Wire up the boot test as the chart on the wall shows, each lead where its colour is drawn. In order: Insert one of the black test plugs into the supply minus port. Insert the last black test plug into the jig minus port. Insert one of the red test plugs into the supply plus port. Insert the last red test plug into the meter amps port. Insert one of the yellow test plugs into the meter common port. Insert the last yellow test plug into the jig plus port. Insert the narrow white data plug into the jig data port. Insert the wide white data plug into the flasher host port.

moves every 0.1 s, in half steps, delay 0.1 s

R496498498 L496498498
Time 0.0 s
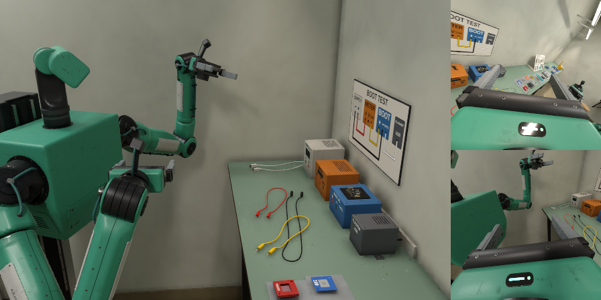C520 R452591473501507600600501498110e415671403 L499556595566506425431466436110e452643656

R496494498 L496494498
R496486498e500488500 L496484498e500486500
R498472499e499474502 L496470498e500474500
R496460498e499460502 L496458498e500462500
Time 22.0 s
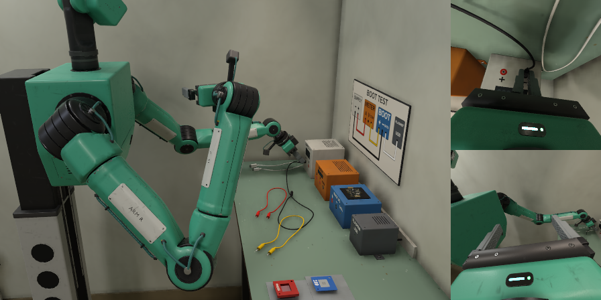C520 R487554511462507592593501538110e480634432 L583668661565576505493500600010e456633641

L499498498
L496498498
hold
hold
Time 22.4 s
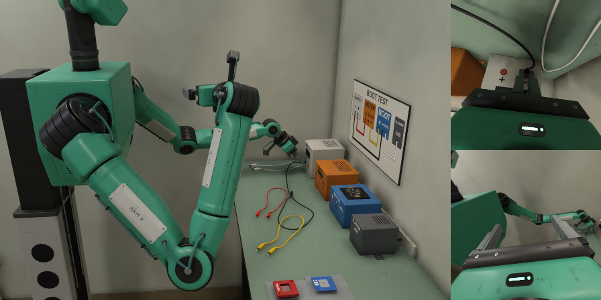C520 R487554511462507592593501538110e480634432 L583668661566575505493499600010e456633641

L497498497499500498518
hold
L497498500
hold
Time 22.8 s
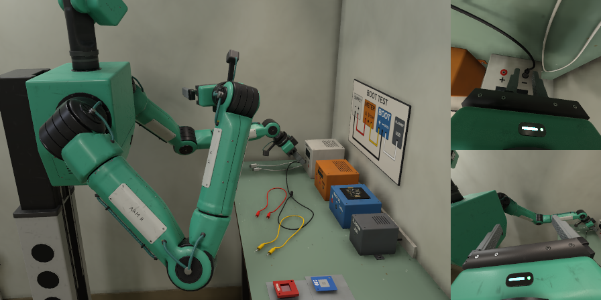C520 R487554511462507592593501538110e480634432 L583668660566575505493500600028e455634641

hold
hold
L496492498
L485474494
L473456489500496500500
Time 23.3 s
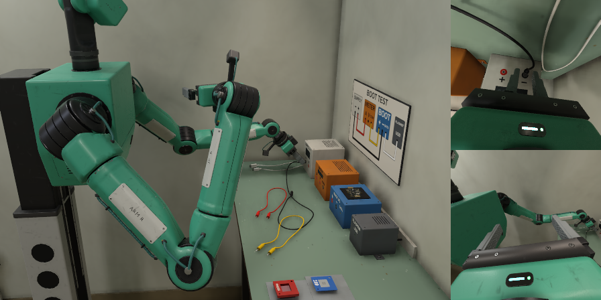C520 R487554511462507592593501538110e480634432 L582666660566575505493500600028e454634642

L466450474500484500500
L466458458499470498500
L472470443499462498500
L475482435500460500500
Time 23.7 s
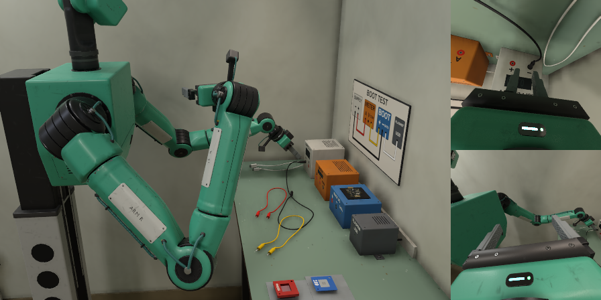C520 R486554511462507592593501538110e480634432 L575658653565574517475500597028e450639639

L479490430498460501500
L480494428499460498500
L482496430499458498500
L482498430500460500500
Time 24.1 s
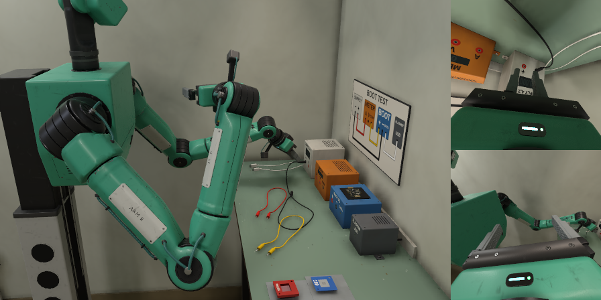C520 R487554511462507592593501538110e480634432 L571657638557574535447501585028e453645626

L482498430500460500500
L480498428500460500500
L480498428500460500500e530504432
L480500428500460500500
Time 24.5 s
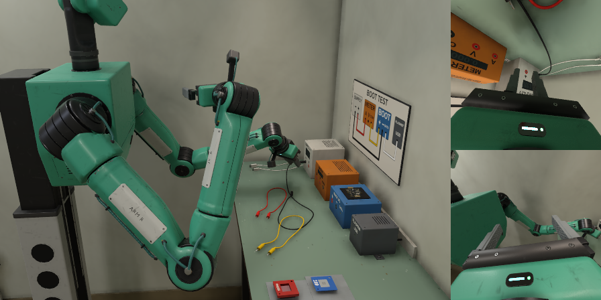C520 R487554511462507592593501538110e480634432 L568657623544574550425501566028e458648611

L479502430499460498500
L479506430497462500500
L478516432498462501500
L481526438500462500500
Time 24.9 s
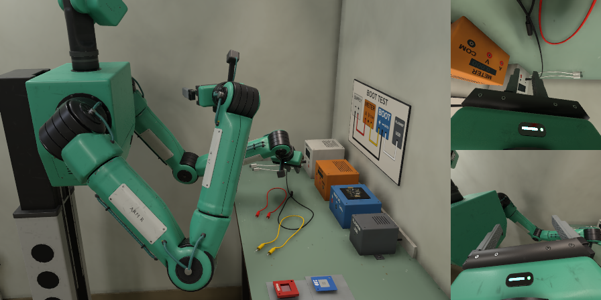C520 R487554511462507592593501538110e480634432 L564659609528575560409501542028e463647596

L485536456500466500500
L489542473500472500500
L491540489500480500500
L496532498
